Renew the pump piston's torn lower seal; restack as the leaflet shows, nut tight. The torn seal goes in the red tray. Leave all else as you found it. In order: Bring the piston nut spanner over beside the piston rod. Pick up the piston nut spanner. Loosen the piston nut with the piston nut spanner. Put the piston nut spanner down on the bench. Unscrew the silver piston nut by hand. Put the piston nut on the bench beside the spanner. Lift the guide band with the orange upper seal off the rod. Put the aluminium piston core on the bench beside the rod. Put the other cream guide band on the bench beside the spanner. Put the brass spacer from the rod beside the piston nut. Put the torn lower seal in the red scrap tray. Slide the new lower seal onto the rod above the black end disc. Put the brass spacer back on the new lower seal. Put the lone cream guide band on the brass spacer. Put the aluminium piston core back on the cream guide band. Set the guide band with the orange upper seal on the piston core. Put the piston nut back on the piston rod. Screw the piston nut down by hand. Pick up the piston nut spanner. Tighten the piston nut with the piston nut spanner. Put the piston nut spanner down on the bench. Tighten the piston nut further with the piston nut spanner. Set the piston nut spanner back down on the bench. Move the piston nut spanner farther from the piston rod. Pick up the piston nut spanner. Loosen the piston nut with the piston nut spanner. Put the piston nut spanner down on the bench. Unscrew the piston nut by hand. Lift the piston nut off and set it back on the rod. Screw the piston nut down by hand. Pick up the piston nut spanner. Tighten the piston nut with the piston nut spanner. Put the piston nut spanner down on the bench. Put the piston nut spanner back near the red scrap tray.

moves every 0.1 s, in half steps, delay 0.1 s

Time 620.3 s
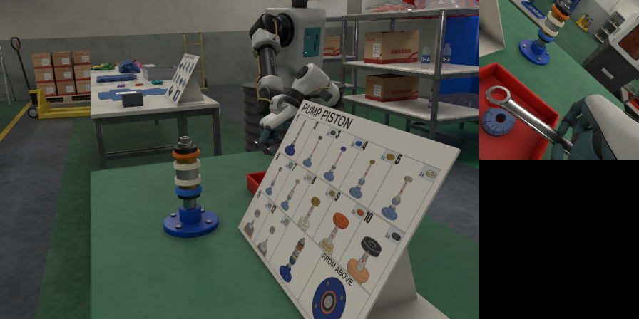C517 R525581530494600497409493460005t517532606i518561609m506545563r490542557l478541551e525560615

B509524518
B505511509
B507502506
B514497509
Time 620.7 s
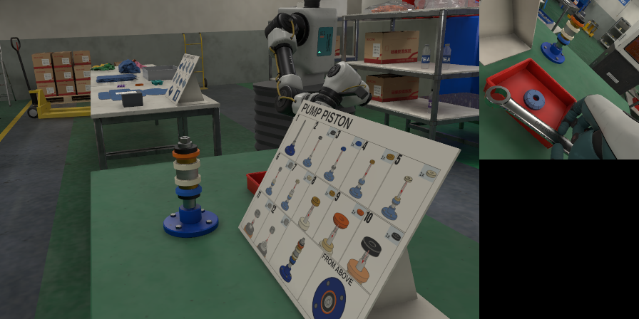C517 R543581531494600497411493456005t517532606i518561609m506545563r490542557l478541551e541560616

B521496515
B522497515
B515498510
hold
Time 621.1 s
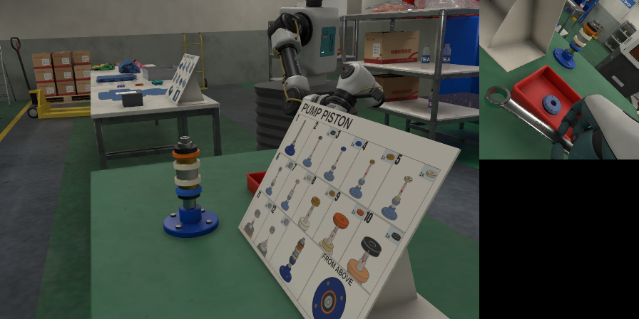C517 R553582523494600497412494452005t517532606i518561609m506545563r490542557l478541551e549560609

hold
hold
hold
hold
